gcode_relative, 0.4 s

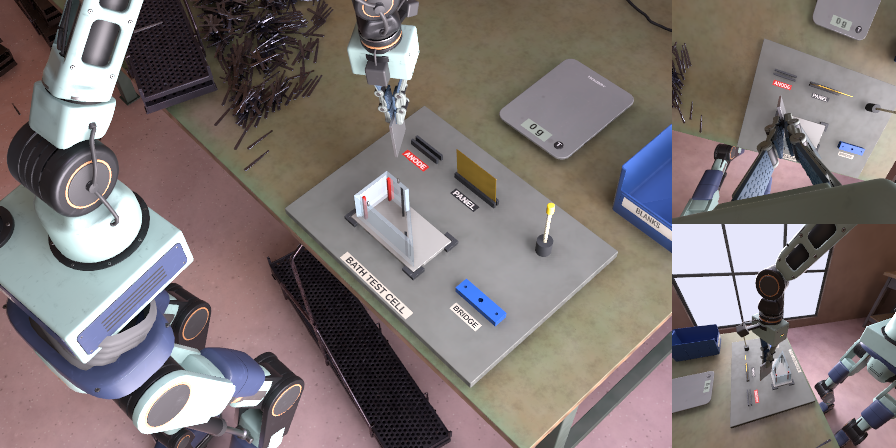R 513 -163 221, 10 -1 -99, 40 -91 5, 4. Camera -216 -786 1290, 38 43 -82, 64 -76 -9

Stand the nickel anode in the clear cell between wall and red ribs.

G91 G1 X-64.4 Y-2.8 Z-12.5 A3.1 B-2.4 C-26.4 S0.3
